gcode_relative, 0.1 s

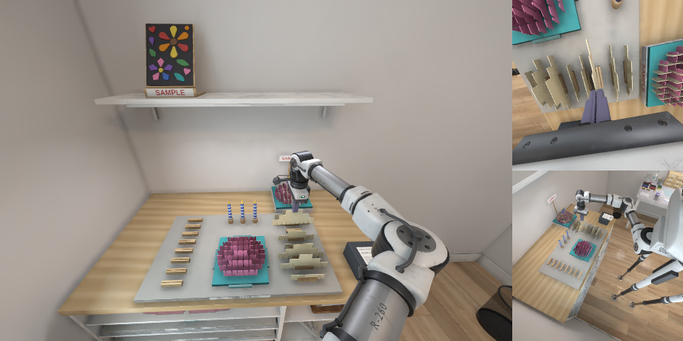R 799 -186 164, 0 0 -100, 100 4 0, 0. Base. Camera 261 -4 654, 87 -3 -49, -4 -100 0

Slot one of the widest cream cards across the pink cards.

G91 G1 X-8.4 Y16.5 Z12.3 A0.0 B-0.1 C5.4 S0.3
